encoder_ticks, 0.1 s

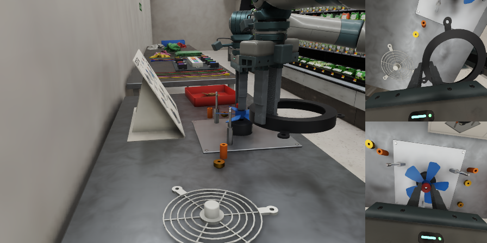R joints 99 18 -90 99 -82 91 -119, 572 -11 922, 0 0 -100, 34 -94 0, 30. L joints 121 58 -106 122 -71 90 22, 483 303 983, 1 0 -100, -65 -76 -1, 23. Torso joints 592. Camera 469 959 1189, 29 -90 -32, -96 -29 -3
3174,2251,1020,3173,1120,3081,693,30,3427,2704,838,3441,1236,3073,2296,23,592

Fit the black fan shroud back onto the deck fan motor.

3193,2252,990,3174,1135,3058,1118,20,3434,2702,843,3434,1246,3083,2290,0,593
